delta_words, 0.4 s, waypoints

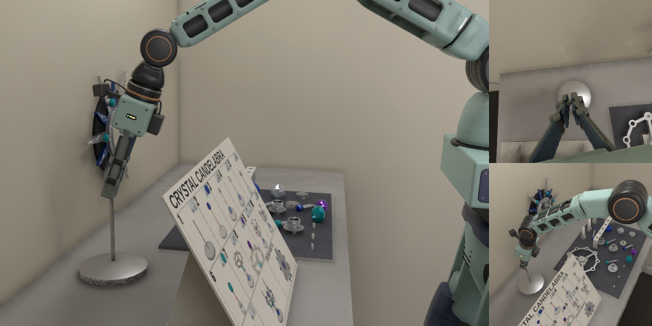R -248 292 1009, -34 94 -1, -1 0 100, 7. Base. Camera 1268, 1 23 97, 100 -2 0

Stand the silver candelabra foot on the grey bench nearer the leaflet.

R up 14 away 1 tipaway 0 close 7 B500500500
